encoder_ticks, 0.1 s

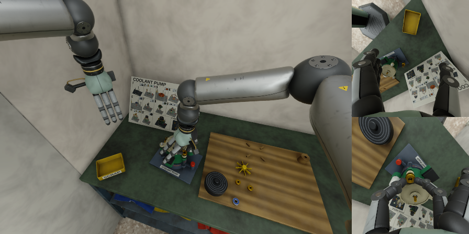R joints 98 16 -111 96 -70 6 57, 509 -46 1035, 0 1 -100, -39 92 1, 15, tips 0 -17 145, 23 102 129, 0 15 146, -23 99 132. L joints 126 31 -126 88 -76 31 -9, 587 246 1224, -1 0 -100, 87 49 -1, 126, tips 0 76 145, 23 -74 147, 0 -74 147, -23 -74 147. Torso joints 887. Base. Head -1 45. Camera 138 -1 1616, 70 -1 -71, -2 -100 0
3162,2227,784,3141,1254,2113,2696,15,0,-17,145,23,102,129,0,15,146,-23,99,132,3479,2399,618,3048,1181,2398,1940,126,0,76,145,23,-74,147,0,-74,147,-23,-74,147,887,0,0,2048,2036,2561

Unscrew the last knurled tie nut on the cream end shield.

3153,2228,788,3135,1252,2108,3002,15,0,-18,145,23,102,129,0,15,146,-23,103,129,3475,2401,618,3050,1185,2393,1943,126,0,76,145,23,-74,147,0,-74,147,-23,-74,147,893,0,0,2048,2036,2561
